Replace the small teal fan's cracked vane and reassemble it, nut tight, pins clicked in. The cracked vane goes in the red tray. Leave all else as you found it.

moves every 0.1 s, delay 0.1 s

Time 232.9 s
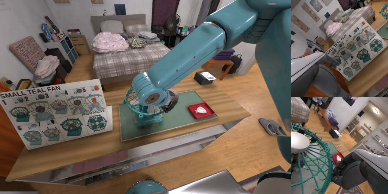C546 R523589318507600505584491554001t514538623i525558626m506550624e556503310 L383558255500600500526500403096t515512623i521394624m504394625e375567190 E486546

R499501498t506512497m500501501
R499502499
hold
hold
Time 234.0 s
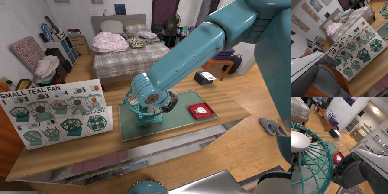C546 R523589318507600505584491554001t515538624i525558626m506550625e556503310 L383558255500600500526500403096t515512623i521394624m504394625e375567190 E486546

Rt500499500m500502500
Rt500498500i500501499m500503500
Rt500497500i499502500m500504501
Rt500494500i499505500m500509501
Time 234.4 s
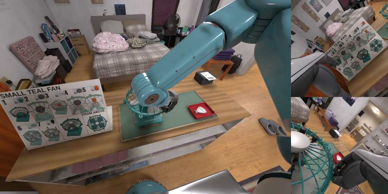C546 R523589318507600505584491554004t514536624i525561626m506551624e556503310 L383558255500600500526500403096t515512623i521394624m504394625e375567190 E486546

Rt500494500i499506499m500515501
Rt501496500m501514500
Rt501498500i499500499m501506500
Ri500498500
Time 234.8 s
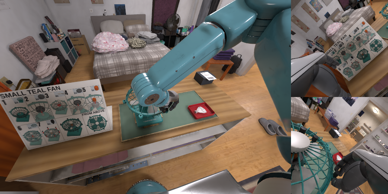C546 R523589318507600505584491554020t514530624i524566625m506564625e556503310 L383558255500600500526500403096t515512623i521394624m504394625e375567190 E486546

R500497501
R499495502
R499496502
hold
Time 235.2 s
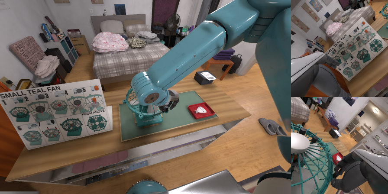C546 R523588318507600505584491554020t515530624i524564625m507565625e556502309 L383558255500600500526500403096t515512623i521394624m504394625e375567190 E486546

hold
R500498501
R500497502
R500498502
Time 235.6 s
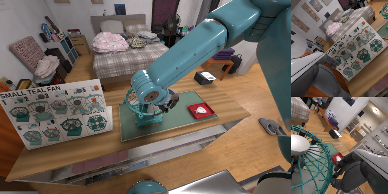C546 R523587318507600505584491554020t515530624i524564625m507565625e556502309 L383558255500600500526500403096t515512623i521394624m504394625e375567190 E486546

hold
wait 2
Rt500504500i500496500m500496500
hold
Ri500496500m500496500
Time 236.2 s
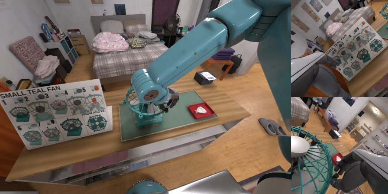C546 R523587319507600505584491554019t515530624i524564625m507564625e557502309 L383558255500600500526500403096t515512623i521394624m504394625e375567190 E486546

Rt500503500i500496500m500496500
Rt500503500i500496500m500496500
Ri500495500m500496500
Rt500499500i499495500m500496500
